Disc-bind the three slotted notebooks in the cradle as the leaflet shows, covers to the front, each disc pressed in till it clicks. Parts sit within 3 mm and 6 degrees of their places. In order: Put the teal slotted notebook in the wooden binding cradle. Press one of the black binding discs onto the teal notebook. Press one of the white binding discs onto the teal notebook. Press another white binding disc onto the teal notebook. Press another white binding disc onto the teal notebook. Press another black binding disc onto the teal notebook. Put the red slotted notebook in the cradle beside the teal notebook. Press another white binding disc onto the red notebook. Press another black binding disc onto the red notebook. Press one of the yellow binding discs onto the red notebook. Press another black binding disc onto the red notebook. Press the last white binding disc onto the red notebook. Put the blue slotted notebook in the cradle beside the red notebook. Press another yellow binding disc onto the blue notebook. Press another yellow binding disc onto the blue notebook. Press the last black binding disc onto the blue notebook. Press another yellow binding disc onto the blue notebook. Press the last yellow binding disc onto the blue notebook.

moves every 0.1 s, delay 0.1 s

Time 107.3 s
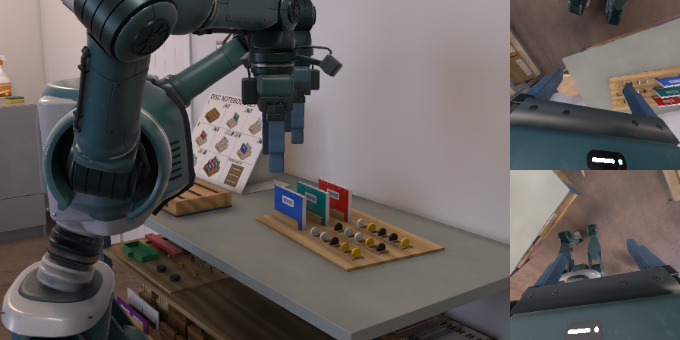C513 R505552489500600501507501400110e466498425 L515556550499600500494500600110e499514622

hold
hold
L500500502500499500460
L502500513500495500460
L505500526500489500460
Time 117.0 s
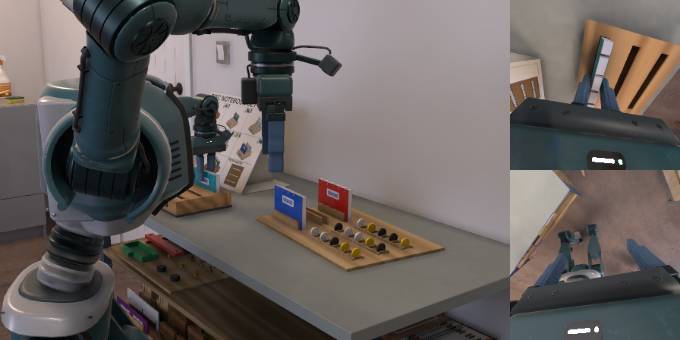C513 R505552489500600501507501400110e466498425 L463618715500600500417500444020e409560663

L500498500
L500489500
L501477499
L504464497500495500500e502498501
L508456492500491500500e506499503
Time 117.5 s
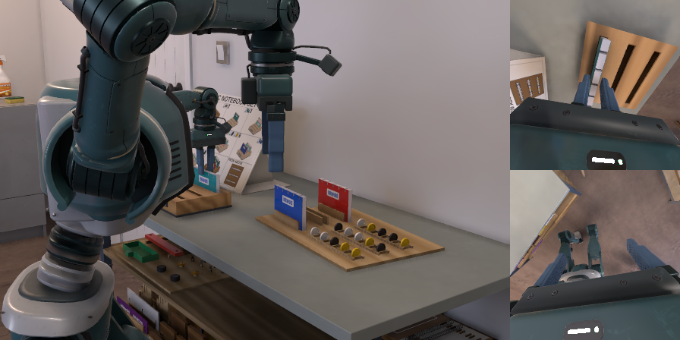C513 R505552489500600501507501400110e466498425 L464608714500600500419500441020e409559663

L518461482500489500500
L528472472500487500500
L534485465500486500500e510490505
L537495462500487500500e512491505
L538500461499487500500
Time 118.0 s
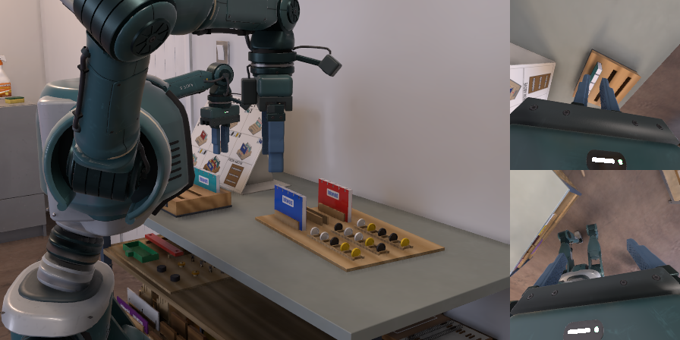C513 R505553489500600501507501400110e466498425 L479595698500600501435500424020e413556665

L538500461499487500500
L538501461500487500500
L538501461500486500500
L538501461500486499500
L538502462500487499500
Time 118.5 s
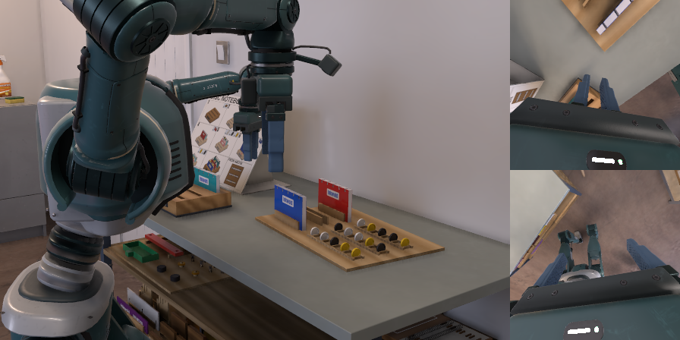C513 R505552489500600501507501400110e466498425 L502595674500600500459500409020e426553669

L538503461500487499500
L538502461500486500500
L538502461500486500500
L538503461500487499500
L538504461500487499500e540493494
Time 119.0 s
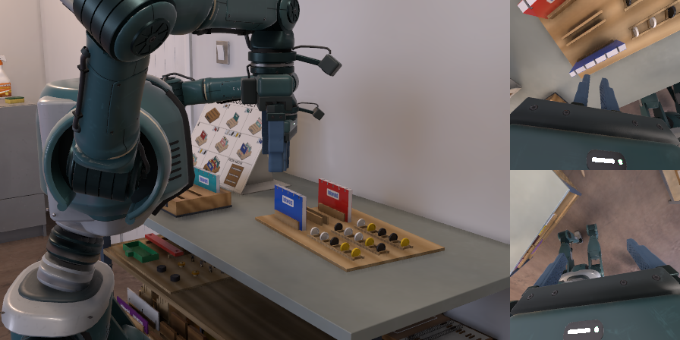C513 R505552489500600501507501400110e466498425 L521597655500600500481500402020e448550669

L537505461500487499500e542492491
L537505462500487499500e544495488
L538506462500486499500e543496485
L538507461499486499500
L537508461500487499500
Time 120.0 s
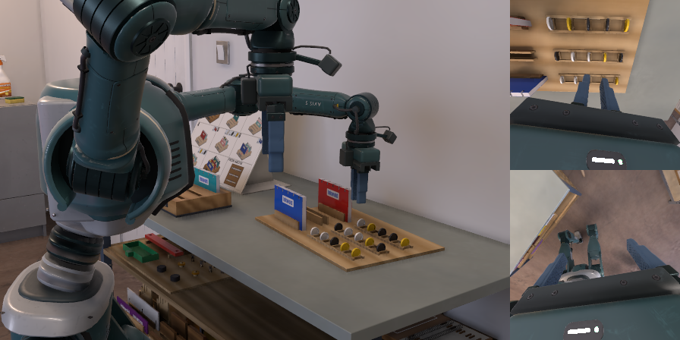C513 R505552489500600501507501400110e466498425 L563609610499600500535500406020e495550645

L528530471500488499500
L518530482500490499500
L508526492500493499500
L502516499
hold
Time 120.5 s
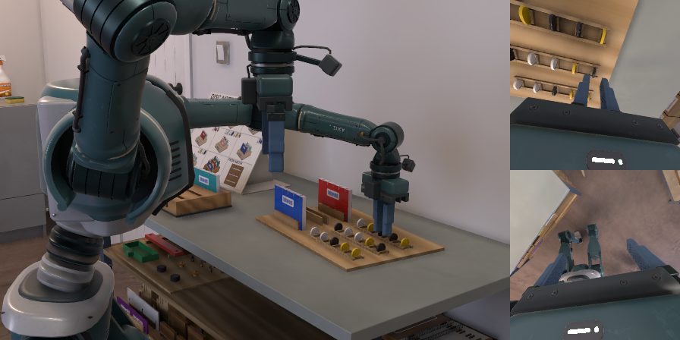C513 R505552489500600501507501400110e466498425 L570622603500600500547500412020e503556635

L500500500
hold
L500501500
L499510501
L498520501
L499520501
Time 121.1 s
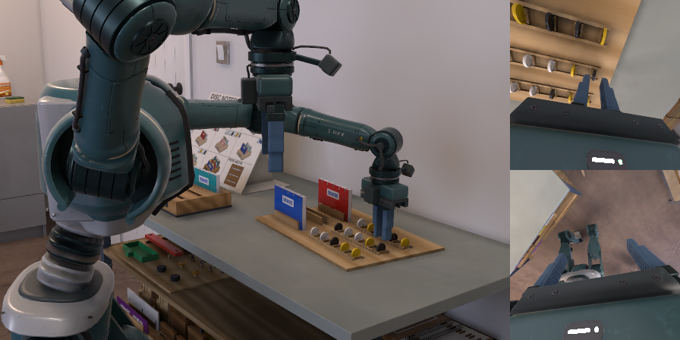C513 R505552489500600501507501400110e466498425 L570626603500600499547500412020e503558635

L500513500
L500506500
hold
hold
L500500500501500500480
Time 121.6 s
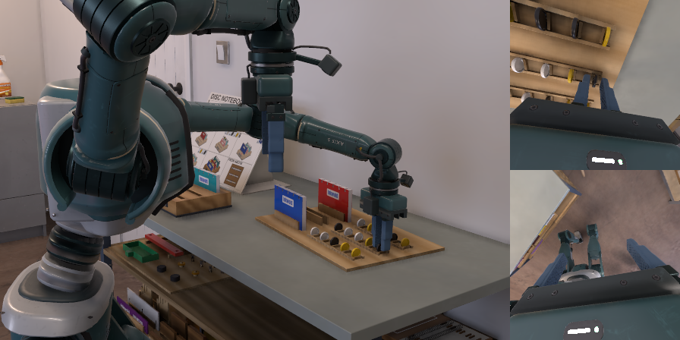C513 R505552489500600501507501400110e466498425 L570630603500600499547500412020e503560634

hold
hold
hold
hold
hold
L499498500
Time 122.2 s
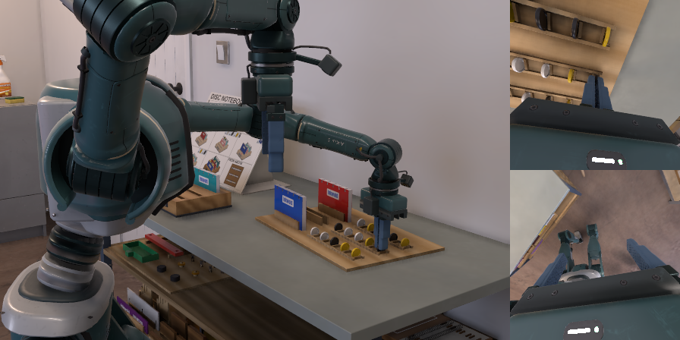C513 R505552489500600501507501400110e466498425 L570630603500600500547500412003e503560634

L499487501
L497475504
L488467514e488481519
L478466524499499500500e478479530
L471470531e471485534
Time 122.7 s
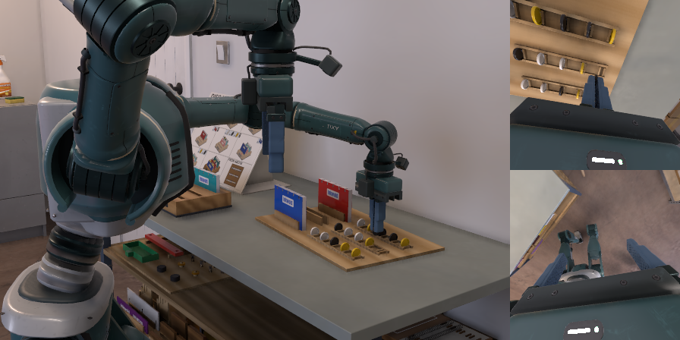C513 R505552489500600501507501400110e465498425 L564617609501600500547500412003e497552642

L467476535500499501500
L465483537500499501500
L464485538500499501500
L464488539500499501500
L464490540500499501500
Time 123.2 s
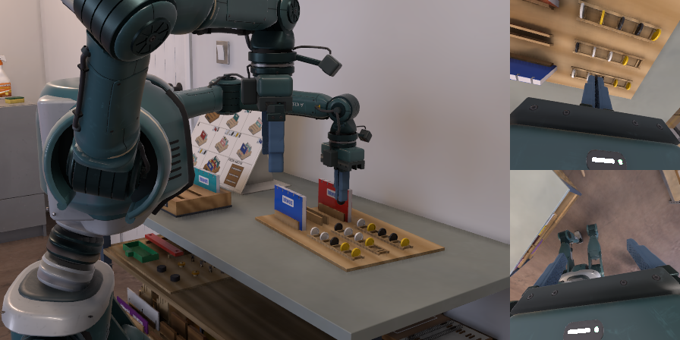C513 R505552489500600501507501400110e466498425 L545606630501600500549500413003e476549660

L463492540500499501500
L463492539
L463493539500499501500
L463494540500498501500
L463496540
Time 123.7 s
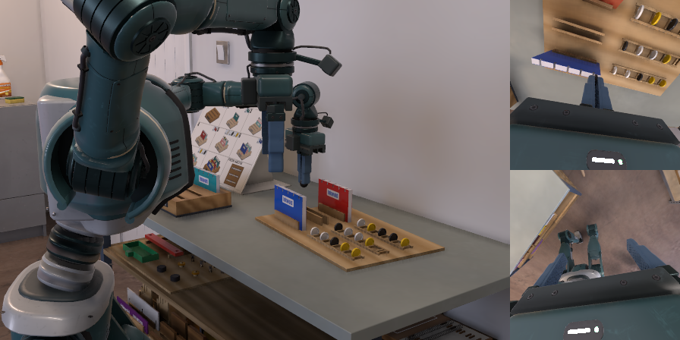C513 R505552489500600501507501400110e466498425 L525602652500600500551500414003e452550668

L463496539500499500500
L463496539
L463497540500499501500
L463498540
L463498539500499500500e468507495
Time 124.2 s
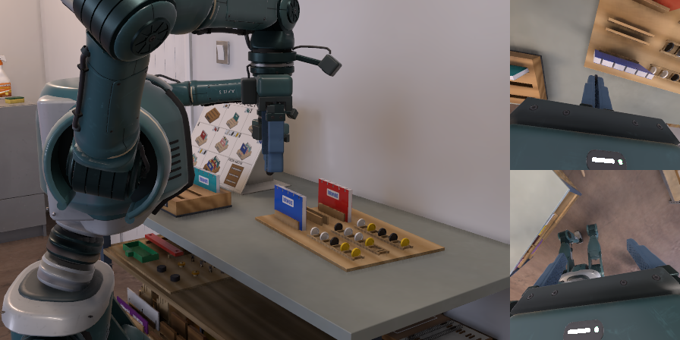C513 R505552489500600501507501400110e466498425 L504600674500600500552500415003e430552669

L462499539500499500500e469509494
L462499540
L463499539500499501500
L463499539
L463499540500499500500
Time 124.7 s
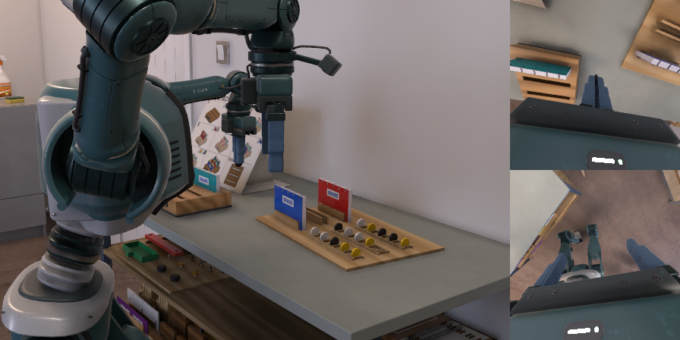C513 R505552489500600501507501400110e466498425 L484599696500600499553499416003e416555666

L463500540501498500500e488504496
L463501539e491504497
L463502538500499501500e495501498
L464504538e500500500
L466507536
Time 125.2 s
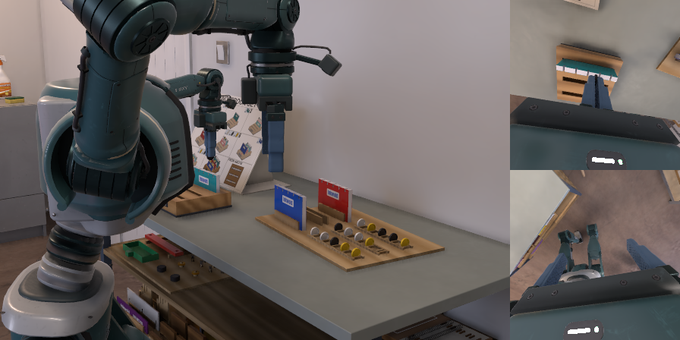C513 R505552489500600501507501400110e466498425 L463600718500600499555499417003e412556665

L475512527501499500500
L486514516
L495509507
L499503502
hold
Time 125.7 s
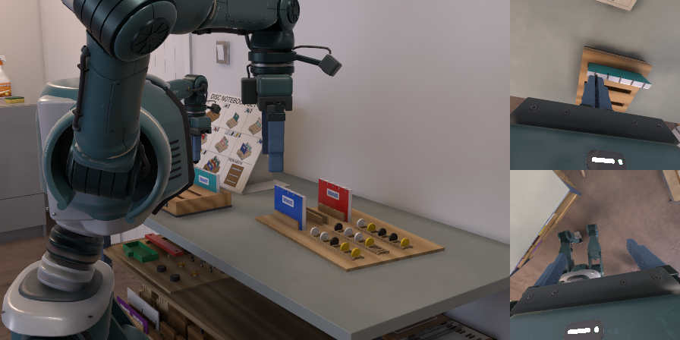C513 R505552489500600501507501400110e466498425 L455605726500600500556500417003e412555665

hold
L501503501
L501506501
L501509501
L500511500
L500512500
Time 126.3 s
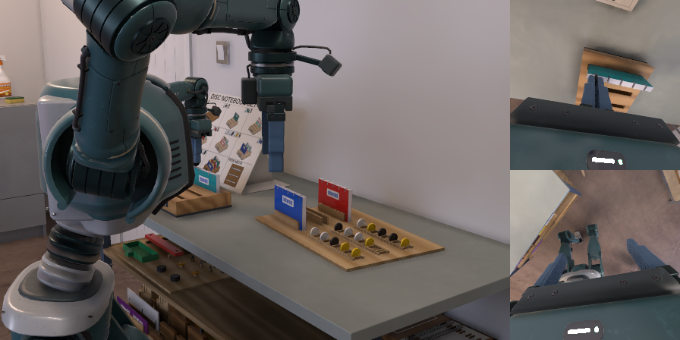C513 R505552489500600501507501400110e466498425 L456608726500600500556500417003e413556665

L500512500
hold
L500506500
L500500500
L500494500
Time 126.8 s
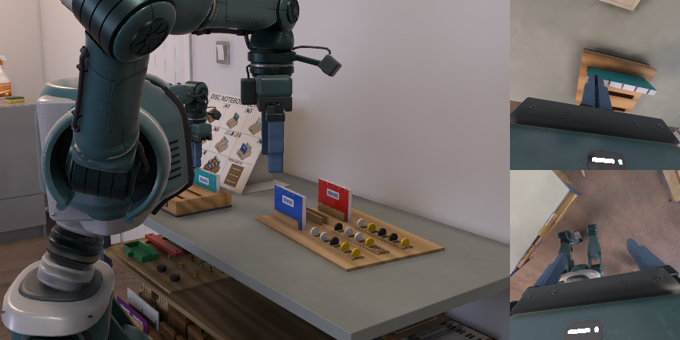C513 R505553488500600501507501400110e466498425 L456610726500600500556500417003e413556665

L500493500
hold
hold
hold
L500503500
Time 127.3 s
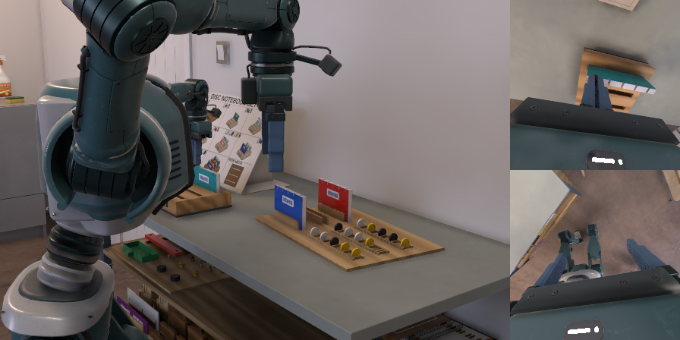C513 R505552489500600501507501400110e466498425 L456608726500600500556500417003e413555665

L500506500
L500505500
hold
hold
L501501500500500500517
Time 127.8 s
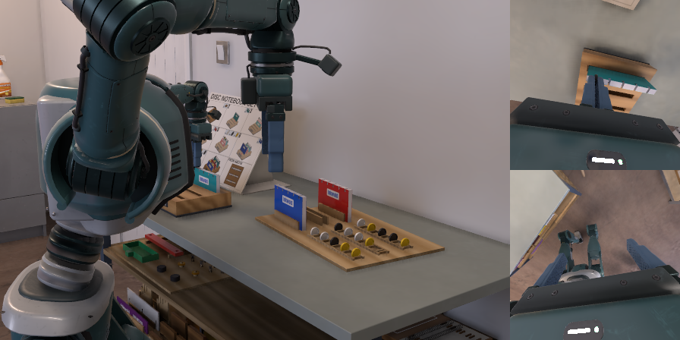C513 R505552489500600501507501400110e466498425 L456610726500600500556500417003e413555665

hold
hold
hold
L500493500
L501482499e501500501
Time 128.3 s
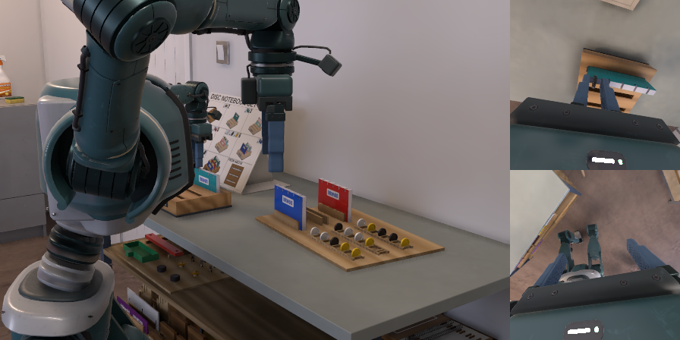C513 R505552489500600501507501400110e466498425 L456609726500600500556500417020e413555665

L507475493e500500500
L518473483500501500500
L527479474
L533490467500501500500
L537497463e504504501
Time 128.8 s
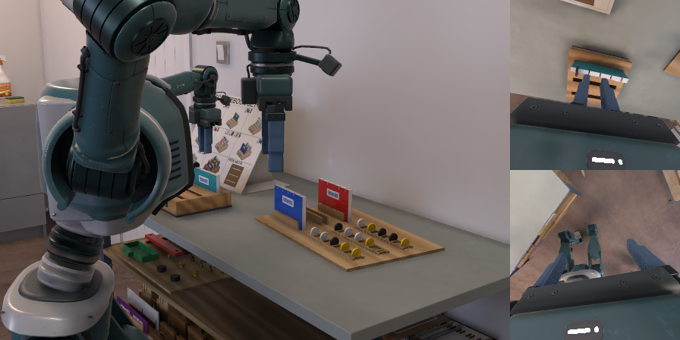C513 R505552489500600501507501400110e466498425 L467597715500600501555500416020e412554665

L538500463499501500500
L538500463
L538501462500501500500
L538502462
L538502463499501499500
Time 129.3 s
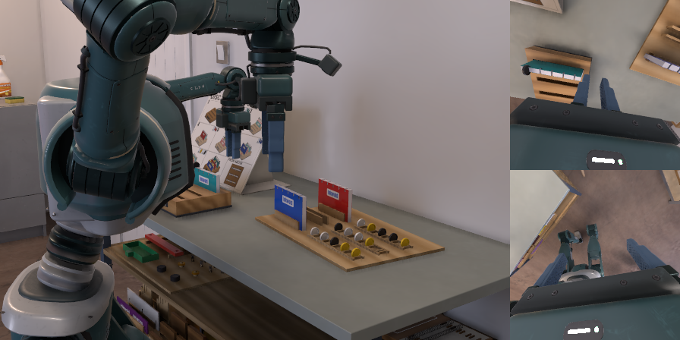C513 R505552489500600501507501400110e466498425 L488598694500600501554501416020e419554667

L538502463499502500500
L538502463
L538502462500501499500
L538503462500501499500
L538504463
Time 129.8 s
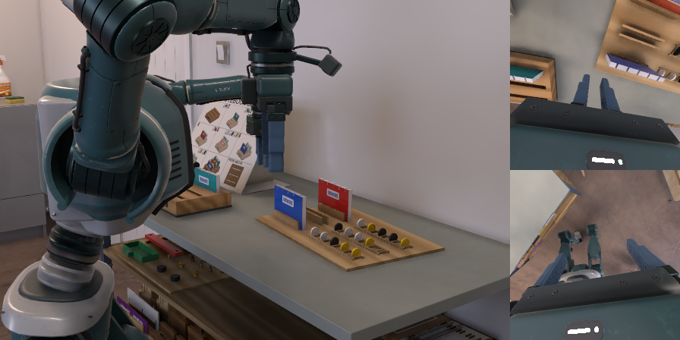C513 R505552489500600501507501400110e466498425 L509599673500600500552500414020e434552669

L538504463500501500500
L537505462500502500500
L537505463
L537507463500501499500e539495492
L537508463e541494489
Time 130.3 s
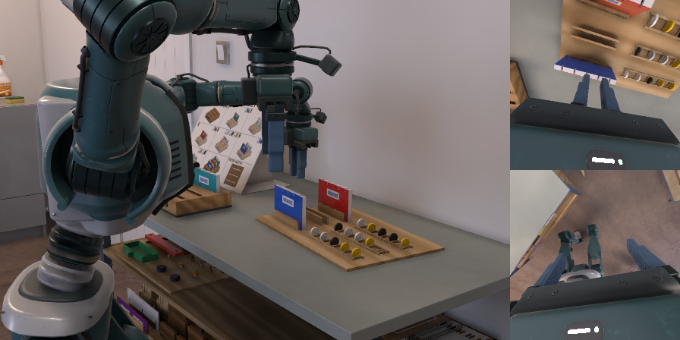C513 R505552489500600501507501400110e466498425 L529602652499600500550501413020e456550667

L537509463500501499500
L537511464
L536513464500501500500
L536517464500502500500
L534522467
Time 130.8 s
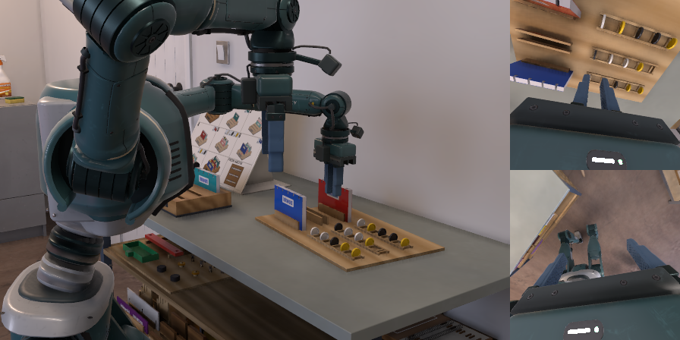C513 R505552489500600501507501400110e465498425 L550609632499600500548501412020e480550657

L530528470500501499500
L522531478
L511529489500501499500
L504521496
L501509499
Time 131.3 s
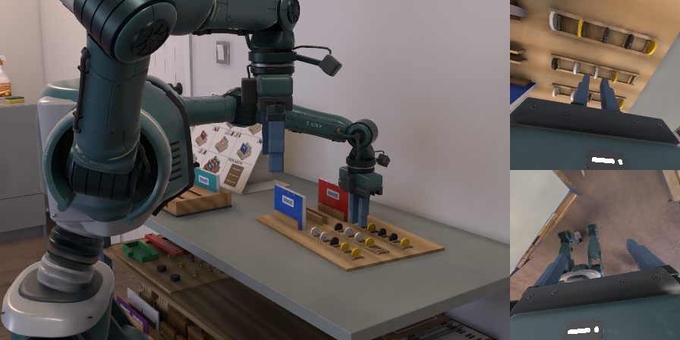C513 R505552489500600501507501400110e465498425 L560624622500600500547500412020e491556649

hold
hold
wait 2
L501506501
L501512501
L501513501
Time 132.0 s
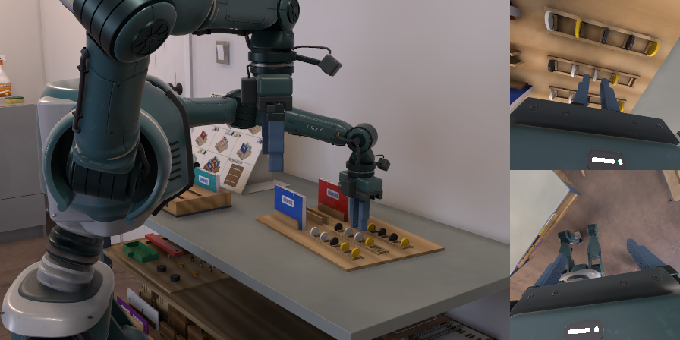C513 R505552489500600501507501400110e465498425 L560626622500600500547500412020e491557648

L500511501
L500507500
hold
hold
hold
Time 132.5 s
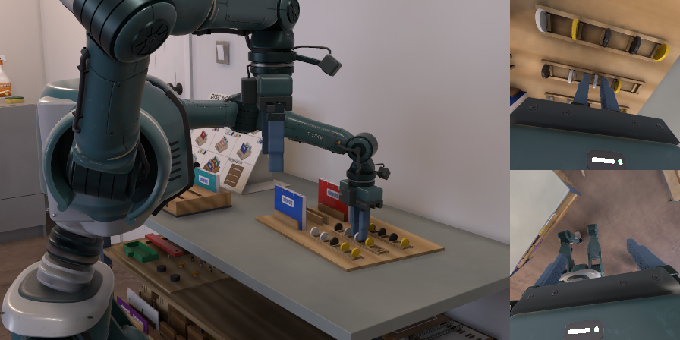C513 R505552489500600501507501400110e465498425 L560630622500600500547500411020e492559648

L499500500500500500480
hold
hold
hold
hold
hold
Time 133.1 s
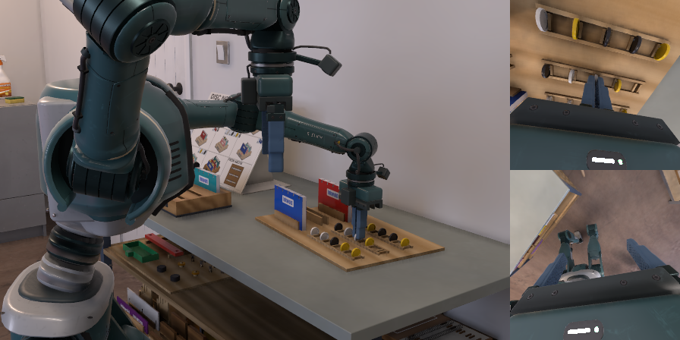C513 R505552489500600501507501400110e465498425 L560630622500600500547500411003e491559648

L500493501
L499481501
L493470507500499500500e492483509
L484463515
L476464524500499500500
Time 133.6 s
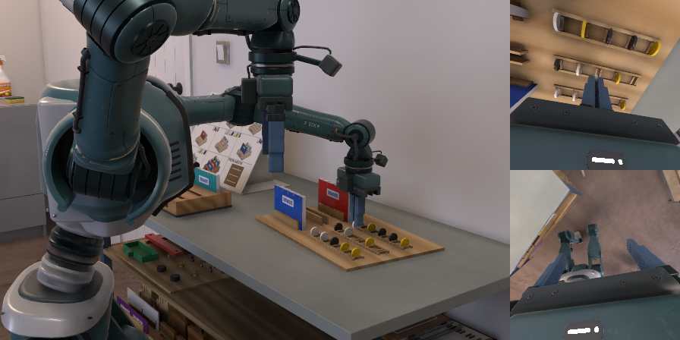C513 R505553489500600501507501400110e465499425 L556618626500600500547500412003e487553652

L470470530500499501500
L466477533500499501500
L464482535500498501500
L463486537
L462489537
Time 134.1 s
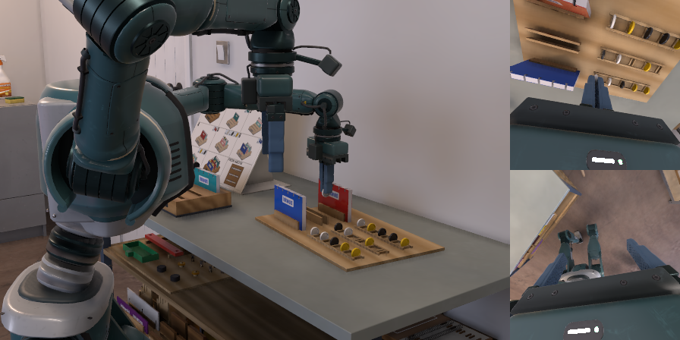C513 R505552489500600501507501400110e465499425 L538605644500600500549500413003e466549664

L462491537499499500500
L462493537
L462494537500499501500
L462495538
L462496538500498500500
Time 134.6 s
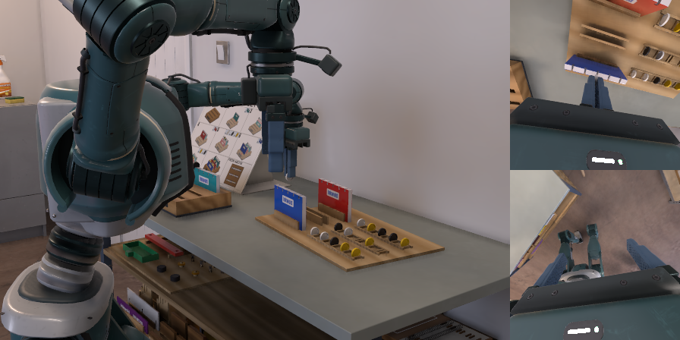C513 R505552489500600501507501400110e465499425 L517601665500600500551500414003e442551669

L461498537
L461498537500499501500
L462499538500499501500
L462499538
L461499537501499500500
